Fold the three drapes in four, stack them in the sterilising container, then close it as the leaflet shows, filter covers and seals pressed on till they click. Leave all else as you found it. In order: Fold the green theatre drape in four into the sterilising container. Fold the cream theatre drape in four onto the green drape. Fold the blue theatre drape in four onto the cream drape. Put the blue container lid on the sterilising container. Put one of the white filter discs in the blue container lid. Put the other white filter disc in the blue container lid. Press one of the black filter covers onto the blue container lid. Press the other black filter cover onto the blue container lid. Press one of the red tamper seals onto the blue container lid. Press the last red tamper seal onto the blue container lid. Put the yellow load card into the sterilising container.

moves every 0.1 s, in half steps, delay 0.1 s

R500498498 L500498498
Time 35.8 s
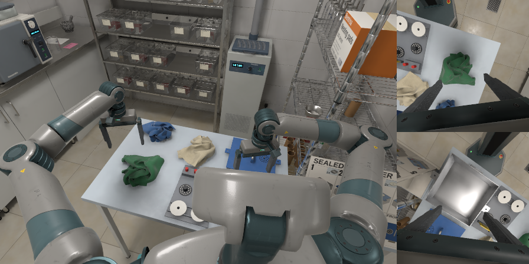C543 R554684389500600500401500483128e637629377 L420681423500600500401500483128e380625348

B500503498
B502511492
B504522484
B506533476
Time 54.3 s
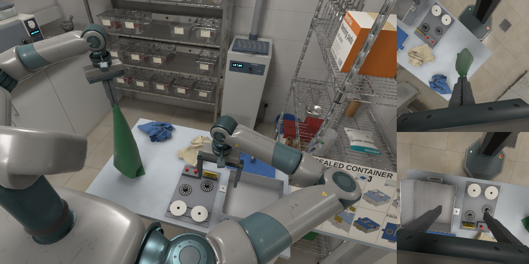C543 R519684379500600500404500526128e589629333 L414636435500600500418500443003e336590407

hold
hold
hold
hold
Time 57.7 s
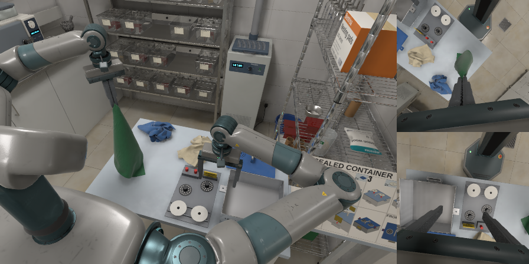C543 R518684379498600499404499528107e589629333 L414636435500600500416500446003e336590407

R461498514486522523478 L500484496500542500500e503478494
R461498514486522523500 L500484496500544500500
R461498514486524523500 L500484496500544500500
R461498516488524523500 L500486496500544500500
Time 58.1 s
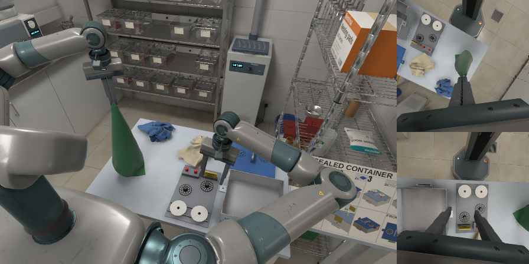C543 R513684381487599493408491538070e588631335 L414634435500600500407500464003e336587406

R461496516488524523500 L502486496500544500500
R459496516488522525500 L502486496500544500500e506490499
R459496516486522525500 L501486494500544500500e503480494
R461496516486522525500 L499484494500544500500e503480494
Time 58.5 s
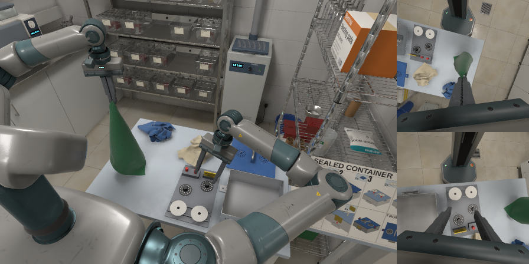C543 R506684384471595488417482552070e587634335 L414632434500600500400500490002e337587406

R461496516486524523500 L499484494500544500500e506488497
R461496516486524523500 L500484496500544500500
R462496518486524523500 L500486496500544500500
R462494518488522523500 L500486496500544500500e506492499
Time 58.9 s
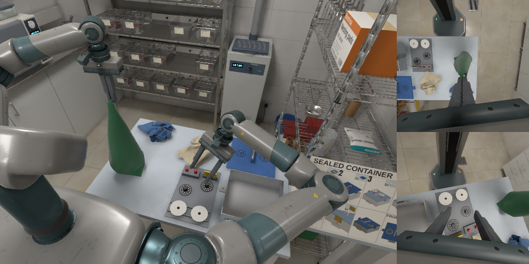C543 R500684387458589485427476564070e586638336 L414630434500600500401500514002e337584405

R462494518488524523500 L500486496500544500500e503482494
R462494518488524523500 L502484496500544500500e505480493
R462494518486524525500 L501484494502544500500
R462494518486522525500e496522498 L501484494500544500500
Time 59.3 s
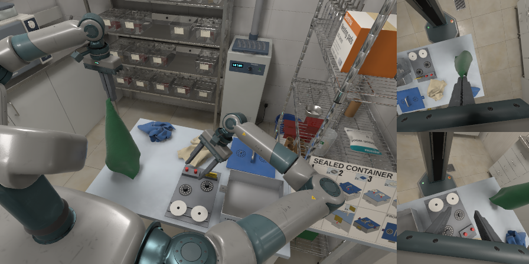C543 R494683390445582485439472574070e585641336 L415628434500600500407500538002e338582405

R462494520486522525500 L500486496500544500500
R462494520486524523500 L500486496500544500500e506492499
R462496520486524523500 L500486496500544500500e503484494
R462494520488524523500 L500484496500544500500e505482493
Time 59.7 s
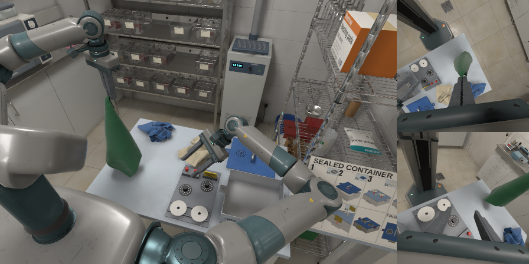C543 R489683393434574486451471582070e585645335 L415626433500600500418500557002e338581405

R464492520488524523500 L500484496500544500500
R464492520488522523500 L500484496500542500500
R464492520486522523500 L502484496500542500500e506492499
R464494522486522525500 L500486496500544500500e505482493
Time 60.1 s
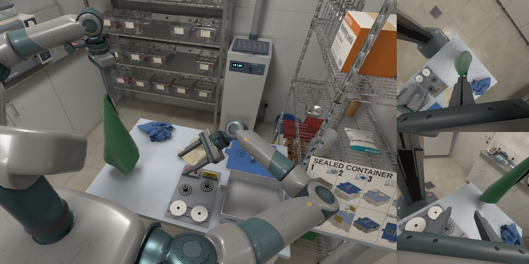C543 R482682397422563491468472591070e584649334 L415623433500600500436500577002e338579404

R464494522486524525500 L500486496500544500500e505482493
R464492522486524525500 L499484494500544500500
R466492521486524523500 L501484494502544500500
R466492521488524523500 L502484496502544500500
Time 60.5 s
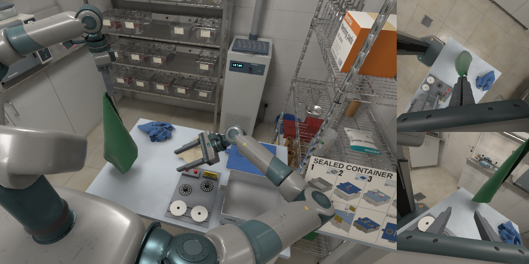C543 R477681400415552496481476595070e583654333 L415622433500600500453500588002e339577402

R466494521486524523500 L500486496500544500500e506494499
R466492521488524523500 L500486496500544500500e508484495
R466492521486524523500 L499486494500544500500e505482493
R466492521486524525500 L501484494500544500500
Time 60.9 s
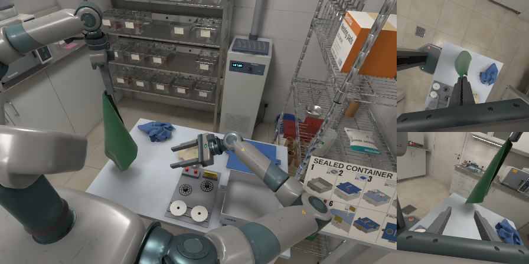C543 R472680404409541504496482598070e582660332 L415620433500600500476500597002e339576402

R466492523486524525500 L499486494500544500500
R468494523486524525500 L500486496500544500500e508492499
R468492523488522523500 L500486498500544500500e507484493
R468494521486522523500 L500484496500544500500e507484493
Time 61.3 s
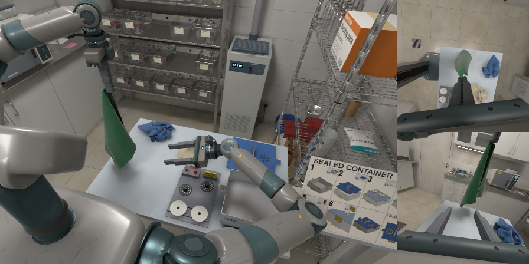C543 R466679409405528515513491599070e580665330 L415617432500600500503500600002e340574402

R470492521488522523500 L502484496500542500500e508492497
R479494516492516517500 L500490496500530500500
R489496509 L500494496
R494498503498504504500
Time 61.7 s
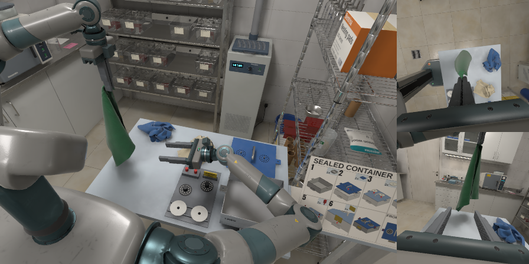C543 R462678412405518524524499597070e578671329 L416615432500600500524500597002e340572401

hold
hold
hold
hold
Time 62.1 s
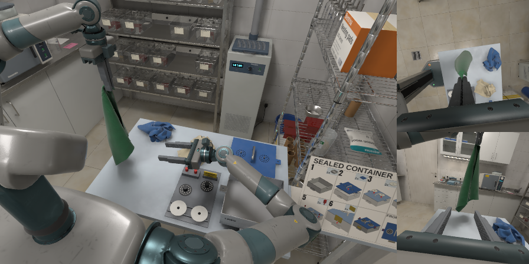C543 R461678412405517525525500597070e578671329 L416615432500600500525500597002e340572401

hold
R500496496
hold
hold
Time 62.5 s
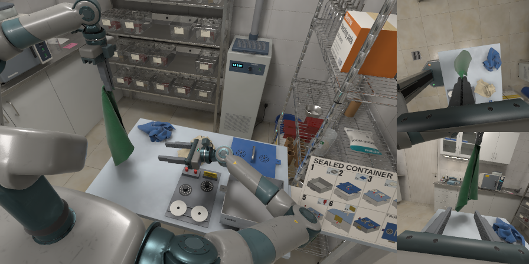C543 R461678412405517525525500597070e578671329 L416615432500600500525500597002e340572401

hold
hold
hold
hold
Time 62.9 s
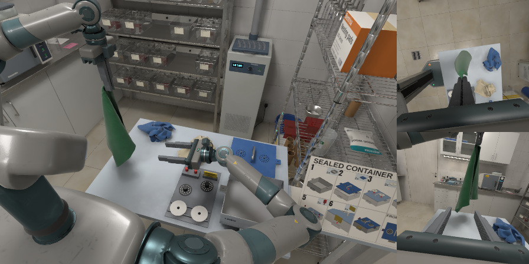C543 R461678412405517525525500597070e578671328 L416615432500600500525500597002e340572401

hold
hold
hold
hold
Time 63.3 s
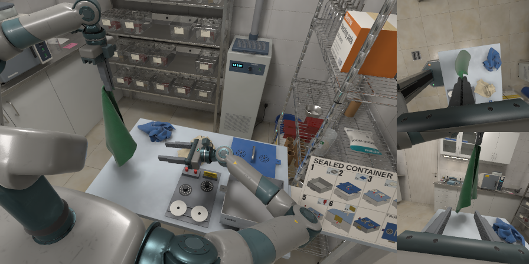C543 R461678412405517525525500597070e578671328 L416615432500600500525500597002e340572401

hold
hold
hold
hold
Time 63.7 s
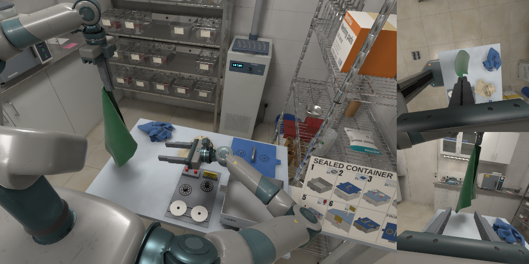C543 R461678412405517525525500597070e578671328 L416615432500600500525500597002e340572401

hold
hold
hold
hold
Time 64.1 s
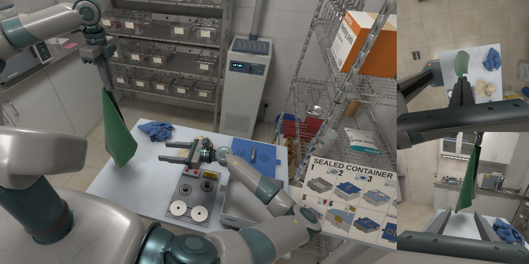C543 R461678412405517525525500597070e578671328 L416615432500600500525500597002e340572401

hold
hold
hold
hold
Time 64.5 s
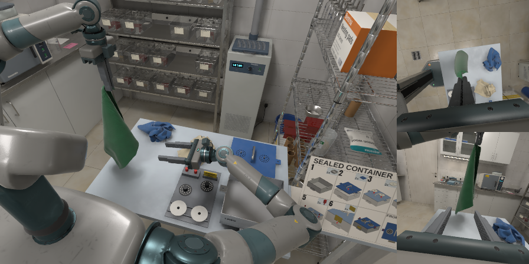C543 R461678412405517525525500597070e578671328 L416615432500600500525500597002e340572401

hold
hold
hold
hold
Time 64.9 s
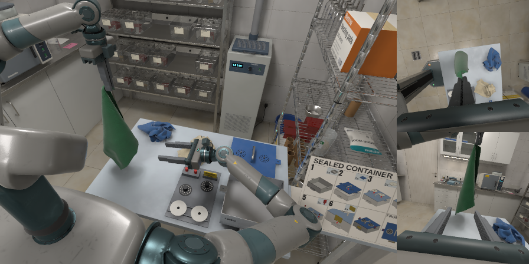C543 R461678412405517525525500597070e578671328 L416615432500600500525500597002e340572401

hold
hold
hold
hold
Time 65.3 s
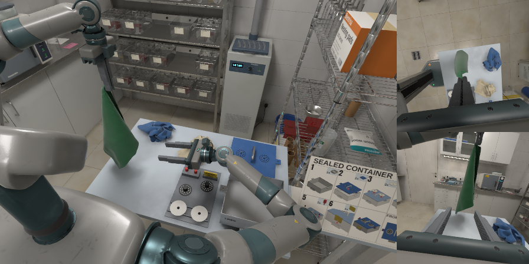C543 R461678412405517525525500597070e578671328 L416615432500600500525500597002e340572401

hold
hold
hold
hold
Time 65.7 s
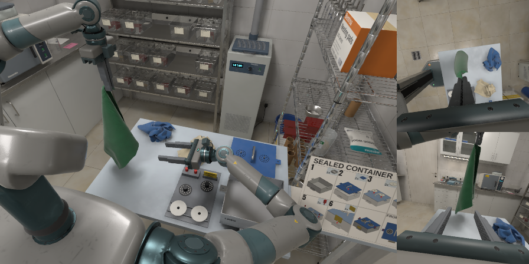C543 R461678412405517525525500597070e578671328 L416615432500600500525500597002e340572401

hold
hold
hold
hold
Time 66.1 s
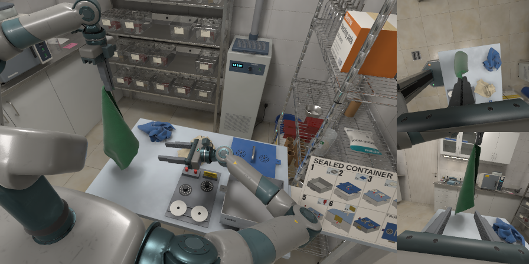C543 R461678412405517525525500597070e578671328 L416615432500600500525500597002e340572401

hold
hold
hold
hold
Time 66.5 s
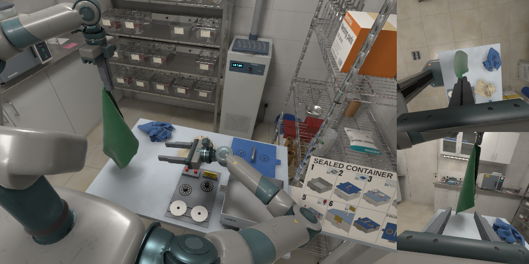C543 R461678412405517525525500597070e578671328 L416615432500600500525500597002e340572401

hold
hold
hold
hold
